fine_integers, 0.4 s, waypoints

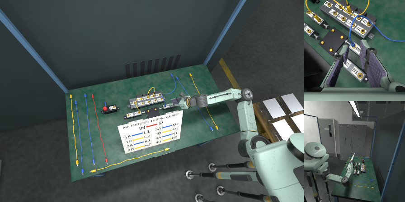R 682 365 135, 43 48 -76, 63 -77 -13, 27. Base. Camera 277 730 1189, 39 -19 -90, -27 -96 8
68200,36476,13490,-25291,-8335,-8488,2693,0,0,0

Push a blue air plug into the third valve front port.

71710,34875,18504,-26417,-2890,-5043,2694,-8,-4,0
